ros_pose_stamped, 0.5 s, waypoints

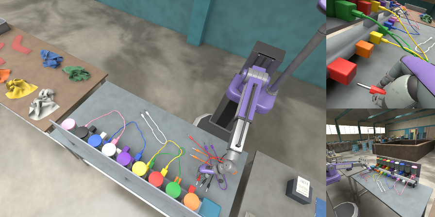R 786 -6 59, 41 1 -91, 4 -100 1, 0, tips 14 40 123, 16 63 122, 7 33 70, -8 29 64, -17 31 56. Base. Camera 1201 -123 1309, -50 -26 -83, -53 85 6
pose: {position: {x: 0.7862, y: -0.0058, z: 0.0586}, orientation: {x: -0.978, y: -0.019, z: -0.210, w: 0.001}}
gripper: {position: 0.0000}
thumb: {thumb_x: 0.0136, thumb_y: 0.0401, thumb_z: 0.1226}
index: {index_x: 0.0158, index_y: 0.0629, index_z: 0.1223}
middle: {middle_x: 0.0073, middle_y: 0.0328, middle_z: 0.0701}
ring: {ring_x: -0.0080, ring_y: 0.0290, ring_z: 0.0638}
little: {little_x: -0.0172, little_y: 0.0310, little_z: 0.0563}
base: {forward: 0.0000, left: 0.0000, turn_left: 0.000}

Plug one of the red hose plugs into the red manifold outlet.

pose: {position: {x: 0.7890, y: -0.0064, z: 0.0566}, orientation: {x: -0.977, y: -0.019, z: -0.210, w: 0.001}}
thumb: {thumb_x: 0.0188, thumb_y: 0.0591, thumb_z: 0.1146}
index: {index_x: 0.0183, index_y: 0.0472, index_z: 0.1184}
middle: {middle_x: 0.0075, middle_y: 0.0325, middle_z: 0.0693}
ring: {ring_x: -0.0077, ring_y: 0.0284, ring_z: 0.0623}
little: {little_x: -0.0163, little_y: 0.0310, little_z: 0.0561}
base: {forward: 0.0000, left: 0.0006, turn_left: 0.000}
